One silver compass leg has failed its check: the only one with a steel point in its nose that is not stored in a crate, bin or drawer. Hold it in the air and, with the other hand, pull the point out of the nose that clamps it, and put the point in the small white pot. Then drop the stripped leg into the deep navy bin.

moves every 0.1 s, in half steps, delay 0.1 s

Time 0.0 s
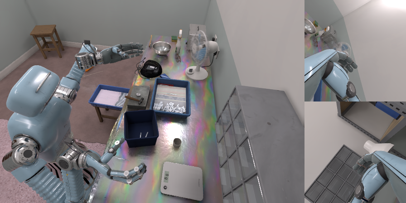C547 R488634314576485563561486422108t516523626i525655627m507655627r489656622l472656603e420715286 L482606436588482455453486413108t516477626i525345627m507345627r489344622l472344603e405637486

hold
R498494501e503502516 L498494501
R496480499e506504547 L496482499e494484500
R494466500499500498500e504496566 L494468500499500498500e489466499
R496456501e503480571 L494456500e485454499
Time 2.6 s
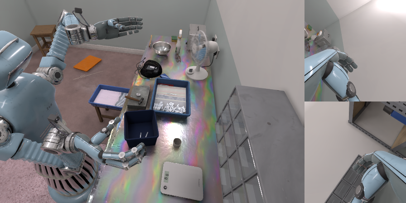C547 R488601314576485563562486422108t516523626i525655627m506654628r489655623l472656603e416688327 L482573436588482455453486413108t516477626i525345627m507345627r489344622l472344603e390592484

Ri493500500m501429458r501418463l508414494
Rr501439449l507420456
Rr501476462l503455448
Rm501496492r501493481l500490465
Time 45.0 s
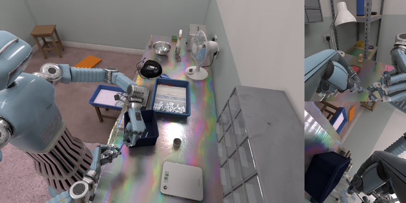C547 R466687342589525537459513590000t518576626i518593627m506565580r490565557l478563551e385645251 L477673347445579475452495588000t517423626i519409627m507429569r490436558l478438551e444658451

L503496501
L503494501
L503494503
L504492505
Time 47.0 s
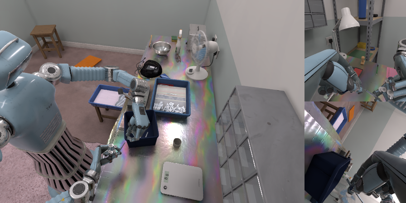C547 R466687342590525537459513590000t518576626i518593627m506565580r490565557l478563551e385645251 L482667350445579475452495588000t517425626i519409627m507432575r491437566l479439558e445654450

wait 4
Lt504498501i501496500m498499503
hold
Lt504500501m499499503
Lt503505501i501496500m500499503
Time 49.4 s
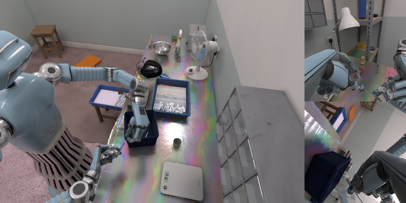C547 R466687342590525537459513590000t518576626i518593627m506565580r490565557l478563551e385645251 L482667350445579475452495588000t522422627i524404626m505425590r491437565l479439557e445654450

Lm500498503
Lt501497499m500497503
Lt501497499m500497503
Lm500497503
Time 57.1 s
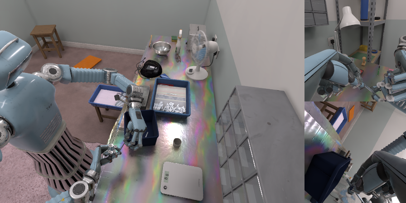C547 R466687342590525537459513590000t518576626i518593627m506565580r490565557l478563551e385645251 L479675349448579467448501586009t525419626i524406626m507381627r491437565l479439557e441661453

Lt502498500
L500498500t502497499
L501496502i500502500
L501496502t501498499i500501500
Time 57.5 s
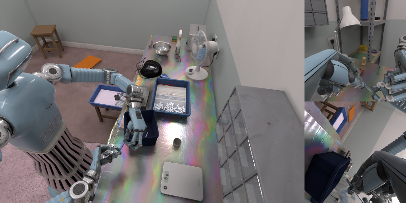C547 R466687342590525537459513590000t518576626i518593627m506565580r490565557l478563551e385645251 L479674349448579467448501586009t527419626i524406626m507381627r491437565l479439557e441661453

L503496501t499498499i500502500
L503496501t498496499
L501496502t497496499i499502500
Lt497496499
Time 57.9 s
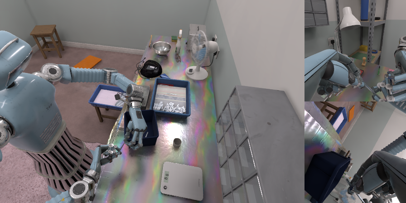C547 R466687342590525537459513590000t518576626i518593627m506565580r490565557l478563551e385645251 L479674349448579467448501586008t525418626i525405626m507381627r491437565l479439557e441661453

Lt499500500
Lt501501500i500500499
Lt502504501i500495501
Lt502504501i501495501
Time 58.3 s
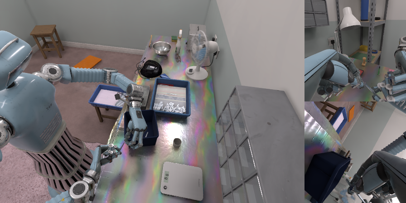C547 R466687342590525537459513590000t518576626i518593627m506565580r490565557l478563551e385645251 L479674349448579467448501586008t524418626i524405626m507381627r491437565l479439557e441661453

Li501495501
Lt501504501i501496500
hold
Lt500502500
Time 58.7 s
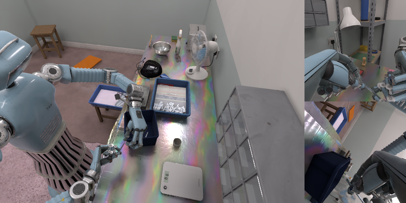C547 R466687342590525537459513590000t518576626i518593627m506565580r490565557l478563551e385645251 L479674349448579467448501586015t526422627i525399627m507381627r491437565l479439557e441661453

hold
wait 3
L497502499t500499500
L496504499
hold
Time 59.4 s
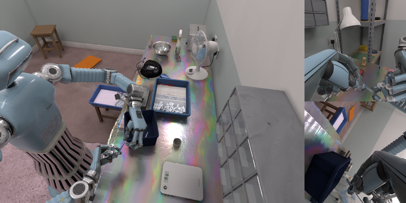C547 R466687342590525537459513590000t518576626i518593627m506565580r490565557l478563551e385645251 L479674349448579467448501586017t526423627i525398627m507381627r491437565l479439557e441661453

Lt500501500
Lt500501500
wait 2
Lt500499500
L497498499
hold
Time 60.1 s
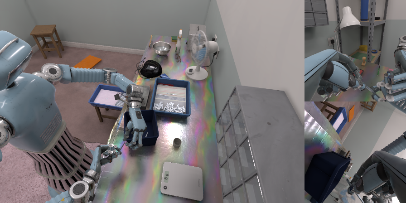C547 R466687342590525537459513590000t518576626i518593627m506565580r490565557l478563551e385645251 L479674349448579467448501586017t526423627i525398627m507381627r491437565l479439557e440661454

Lt500501500
Lt500501500
hold
Lt500499500
Lt500499500
L501500502
Lt500501500
Lt500501500
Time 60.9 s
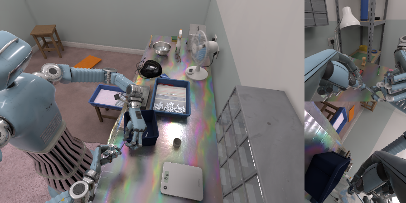C547 R466687342590525537459513590000t518576626i518593627m506565580r490565557l478563551e385645251 L479674349448579467448501586016t526423627i525398627m507381627r491437565l479439557e441661454

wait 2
Lt499498499i500504499
hold
Lt500498499
Lt500498500i499503500
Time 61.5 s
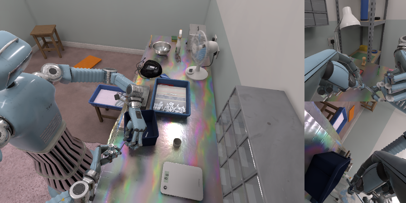C547 R466687342590525537459513590000t518576626i518593627m506565580r490565557l478563551e385645251 L479674349448579467448501586013t525421626i525402626m507381627r491437565l479439557e440661454

Lt500498500
Li499503500
Lt500498500i500502500
Lt501498499i500503499
Li500504499
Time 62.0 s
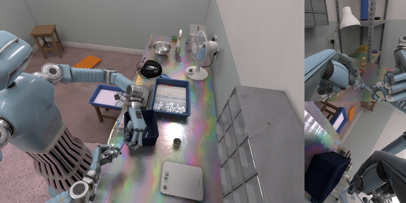C547 R466687342590525537459513590000t518576626i518593627m506565580r490565557l478563551e385645251 L479674349448579467448501586011t525420626i524404626m507381627r491437565l479439557e440661454

hold
Lt501498499
Lt500497499
Lt499504501i500496501l501500500
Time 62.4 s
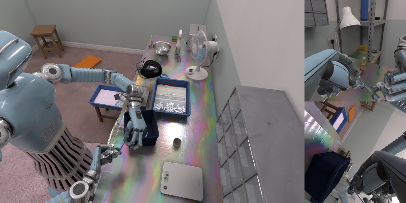C547 R466687342590525537459513590000t518576626i518593627m506565580r490565557l478563551e385645251 L479674349448579467448501586010t526420626i525406626m507381627r491437565l479439557e440661454

Lt499503501
Li500496501
Lt500503501i501496501
Lt500503501
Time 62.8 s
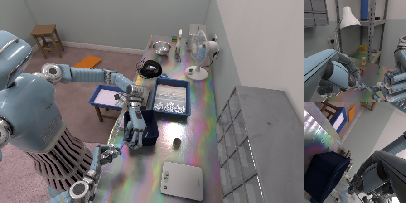C547 R466687342590525537459513590000t518576626i518593627m506565580r490565557l478563551e385645251 L479674349448579467448501586015t525423626i525402627m507381627r491437565l479439557e440661454

Li500499500
Lt500502500
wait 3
Lt500498500i500504499
hold
hold
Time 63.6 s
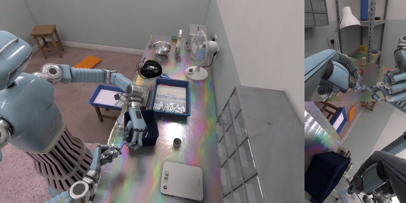C547 R466687342590525537459513590000t518576626i518593627m506565580r490565557l478563551e385645251 L479674349448579467448501586018t525426627i525401627m507381627r491437565l479439557e440661454

Lt500498499i500503499
Lt500498500
Lt500498500
Lt500498499
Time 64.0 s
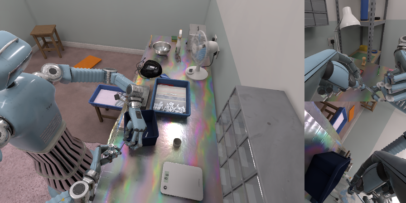C547 R466687342590525537459513590000t518576626i518593627m506565580r490565557l478563551e385645251 L479674349448579467448501586013t525423626i525405626m507381627r491437565l479439557e440661454

Lt500498499
Lt500498499
Lt499498499
Li499501501
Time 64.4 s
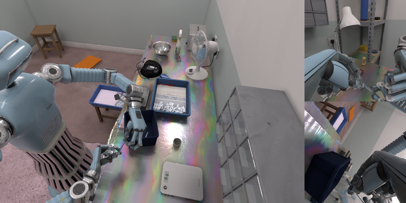C547 R466687342590525537459513590000t517576626i518593627m506565580r490565557l478563551e385645251 L479674349448579467448501586011t526421626i525405626m507381627r491437565l479439557e440661454

hold
hold
L500498500i499502499
Lt501499500i500502499
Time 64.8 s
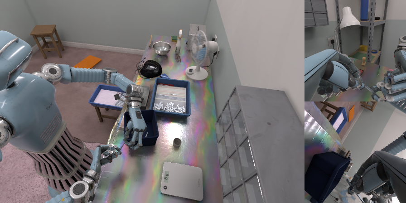C547 R466687342590525537459513590000t518576626i518593627m506565580r490565557l478563551e385645251 L479674349448579467448501586011t525420625i524405627m507381627r491437565l479439557e440661454

L501496502
Rt498508496i502492497
L501496502
hold
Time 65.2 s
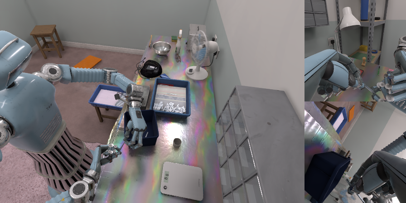C547 R466687342590525537459513590000t518576626i519593627m506565580r490565557l478563551e385645251 L479674349448579467448501586011t525421626i524406626m507381627r491437565l479439557e441661454

hold
L500500500i500499500
Lt500502500i500496501
hold
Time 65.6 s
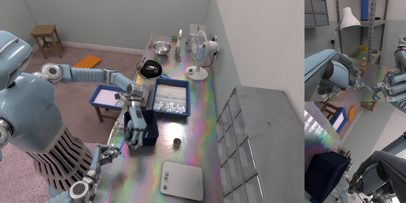C547 R466687342590525537459513590000t518577625i519594628m506564580r490565557l478563551e385645251 L479674349448579467448501586010t526420626i524406626m507381627r491437565l479439557e441661454

Lt500503501i500496501
Lt500505502i501497501
Li501497500
hold
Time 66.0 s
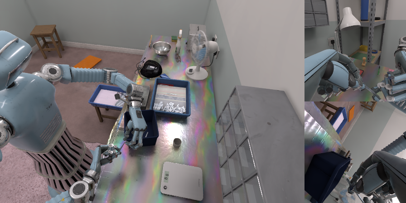C547 R466687342590525537459513590000t518577625i519594628m506564580r490565557l478563551e385645251 L479674349448579467448501586016t525424627i525402627m507381627r491437565l479439557e441661454

Lt500502500i500499500
Lt500502500
hold
Lt500499500
Lt500499500
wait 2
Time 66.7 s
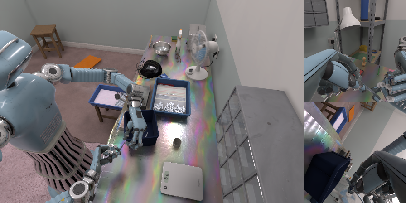C547 R466687342590525537459513590000t518577625i519594628m506564580r490565557l478563551e385645251 L479674349448579467448501586019t525426627i525400627m507381627r491437565l479439557e441661454

L498500501t500501500
L496502499
hold
hold
hold
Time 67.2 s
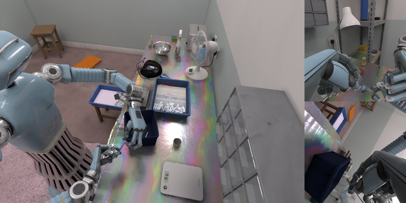C547 R466687342590525537459513590000t518577625i519594628m506564580r490565557l478563551e385645251 L479674349448579467448501586020t525427627i525400627m507381627r491437565l479439557e440661454

Lt500498500i500504499
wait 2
Lt500498499i500503499
Lt500498500
Lt500498500
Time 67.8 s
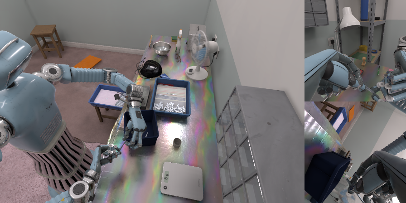C547 R466687342590525537459513590000t518577625i519594628m506564580r490565557l478563551e385645251 L479674349448579467448501586016t525425627i525404626m507381627r491437565l479439557e440661454

Lt500498499
Lt500498499
Lt500498499
Rt499507498 Lt499498499
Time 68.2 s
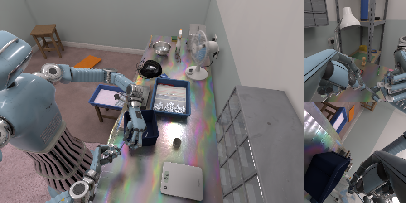C547 R466687342590525537459513590000t518577625i519594628m506564580r490565557l478563551e385645251 L479674349448579467448501586012t526422627i525405626m507381627r491437565l479439557e440661454

Li499500501
Lt499498500
hold
L501498502i499502500
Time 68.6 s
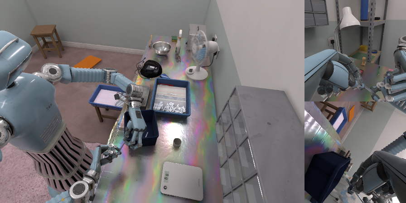C547 R466687342590525537459513590000t518576626i519594627m506565580r490565557l478563551e385645251 L479674349448579467448501586012t525421626i524405627m507381627r491437565l479439557e440661454

Lt501498499i500502499
L503496501t502498499
Li500501499
L500496500
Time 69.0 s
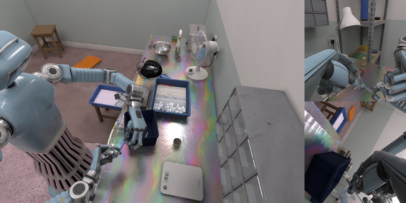C547 R466687342590525537459513590000t518576626i519594627m506565580r490565557l478563551e385645251 L479674349448579467448501586011t525420626i524405626m507381627r491437565l479439557e441661454

hold
hold
hold
L501498502
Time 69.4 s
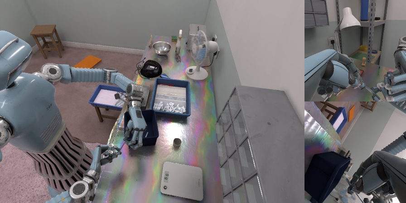C547 R466687342590525537459513590000t518576626i519594627m506565580r490565557l478563551e385645251 L479673349448579467448501586011t526420626i524405626m507381627r491437565l479439557e441661454

L503496503
hold
Lt499499500i501500500
hold
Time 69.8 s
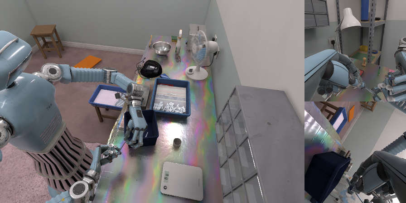C547 R466687342590525537459513590000t518576626i519594627m506565580r490565557l478563551e385645251 L480673350448579467448501586009t526419626i524406626m507381627r491437565l479439557e441660454

hold
Lt500502500i500496501
hold
Li500496501
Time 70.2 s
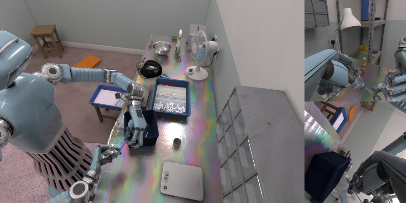C547 R466687342590525537459513590000t518576626i519594627m506565580r490565557l478563551e385645251 L480673350448579467448501586011t525420626i525404627m507381627r491437565l479439557e441660454

Lt500502501i500497501
Lt500502500
Lt500502500
Lt500502501
Lt500502501
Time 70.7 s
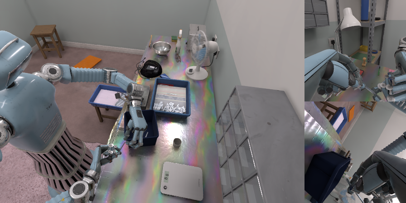C547 R466687342590525537459513590000t518576626i519594627m506565580r490565557l478563551e385645251 L480673350448579467448501586015t525422626i525400628m507381627r491437565l479439557e441660454

Lt500502501
Lt500502501
hold
Lt500502501
Lt500503501
L496502499
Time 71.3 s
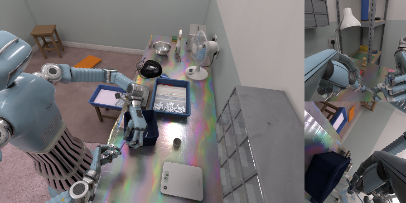C547 R466687342590525537459513590000t518576626i519594627m506565580r490565557l478563551e385645251 L480673350448579467448501586019t525426628i525400628m507381627r491437565l479439557e441660454

L495506498t500503501
L495508498t500503501
L495506498
Lt499503501
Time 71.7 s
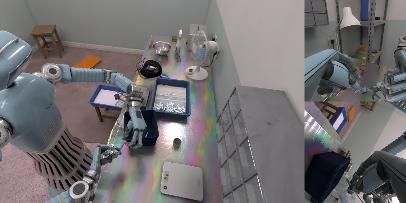C547 R466687342590525537459513590000t518576626i519594627m506565580r490565557l478563551e385645251 L479674349448579467448501586023t525430629i525400628m507381627r491437565l479439557e440661454

Lt499503501
Lt499503501
Lt500503501
Lt501491498i500505498
Lt501492498
Lt500496499
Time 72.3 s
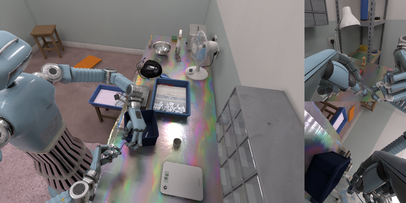C547 R466687342590525537459513590000t518576626i519594627m506565580r490565557l478563551e385645251 L479674349448579467448501586026t524433630i525401627m507381627r491437565l479439557e440661454

Lt500494499
Rt500508497 Lt500494498
Lt501493498
hold
Lt500497499
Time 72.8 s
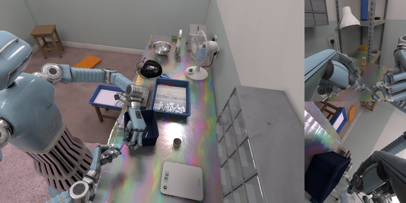C547 R466687342590525537459513590000t519576626i519594627m506565580r490565557l478563551e385645251 L479674349448579467448501586012t525422627i525405626m507381627r491437565l479439557e440661454

Lt500497499i499501500
Lt500497499i499502500
Lt500497499i499503501
Lt500497499
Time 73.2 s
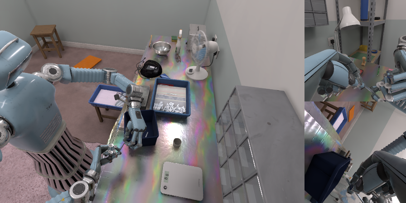C547 R466687342590525537459513590000t519576626i519594627m506565580r490565557l478563551e385645251 L479674349448579467448501586010t525420626i524404626m507381627r491437565l479439557e440661454

Lt500497499
Li500503499
L500500500t500497499
L501498502
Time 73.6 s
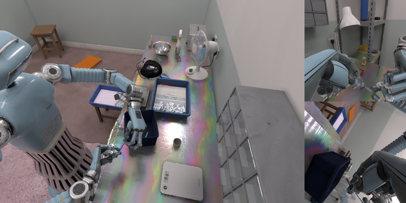C547 R466687342589525537459513590000t519576626i519594627m506565580r490565557l478563551e385645251 L479674349448579467448501586010t525419626i524405627m507381627r491437565l479439557e440661454

L503494503
L505490502
hold
L501496502
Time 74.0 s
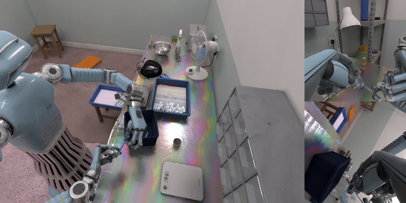C547 R466687342590525537459513590000t519576626i519594627m506565580r490565557l478563551e385645251 L479673350448579467448501586009t525419626i525405627m507381627r491437565l479439557e441661454

Lt500498500i500499500
hold
Lt500503501i500496501
Li500496501
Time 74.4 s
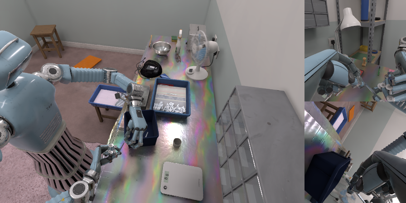C547 R466687342590525537459513590000t519576626i519594627m506565580r490565557l478563551e385645251 L480673350448579467448501586007t525417625i524406626m507381627r491437565l479439557e441660454

Lt501503501i501496501
Lt501503501i501496500
Lt500503501
Lt500503501
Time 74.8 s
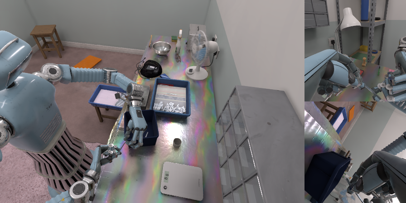C547 R466687342590525537459513590000t519576626i519594627m506565580r490565557l478563551e385645251 L480673350448579467448501586013t526420626i525401627m507381627r491437565l479439557e441660454

Lt500503501
Lt500503501
Lt500503501
Lt499503501
Lt499503501
Lt499503501
Lt500503501
Lt500503501
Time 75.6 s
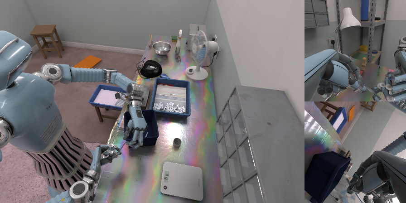C547 R466687342590525537459513590000t519576626i519594627m506565580r490565557l478563551e385645251 L480673350448579467448501586022t525429629i525400627m507381627r491437565l479439557e441660454

L497502499t500503501
L496506495t500503500
L496506495t500503500
L499504496t500503500
Lt500498499
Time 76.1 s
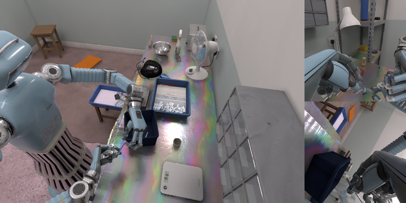C547 R466687342590525537459513590000t519576626i519594627m506565580r490565557l478563551e385645251 L479674349448579467448501586025t525432629i525400627m507381627r491437565l479439557e441661453

Lt500499500
Lt500501500
Lt500501500
L498500501t500499500i499505499
Lt500491498
